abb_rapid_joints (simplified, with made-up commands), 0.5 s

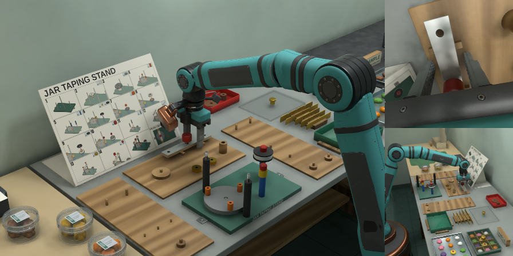R joints 11 19 93 0 69 -89, 811 -140 12, 0 0 -100, -98 19 0, 48. Base. Camera -201 1247 997, 52 -71 -48, -81 -59 0
MoveAbsJ [10.5,18.5,92.6,-0.2,68.8,-89.5], v10, fine, tool0;
g_MoveTo 47.8;
Set_base [0.0,0.0,0.0];

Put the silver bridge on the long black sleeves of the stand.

MoveAbsJ [10.5,18.2,91.6,-0.2,70.2,-89.5], v10, fine, tool0;
g_MoveTo 0.2;
